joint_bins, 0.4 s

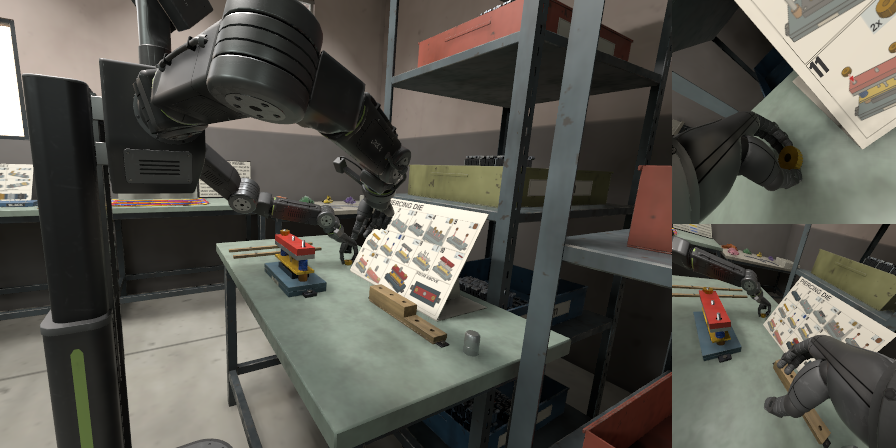R joints 106 82 -122 117 113 -40 -10, 423 -259 230, -21 31 -93, 82 57 0, 40, tips 12 13 105, 20 65 106, 5 66 106, -8 34 55, -17 33 50. L joints 44 15 -43 49 21 -46 29, 669 185 15, 0 0 -100, -100 -3 0, 27, tips 13 -18 105, 20 -58 106, 6 -57 106, -9 -34 55, -18 -32 50. Torso joints 824. Base. Camera 43 -835 372, 48 86 -18, 88 -48 4

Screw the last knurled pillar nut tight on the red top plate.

128 128 128 128 128 128 128 127 128 128 128 128 128 128 128 128 128 128 128 128 128 128 128 127 131 129 137 128 122 129 35 129 121 126 127 131 127 128 131 127 128 128 126 128 128 126 128 128 128 128
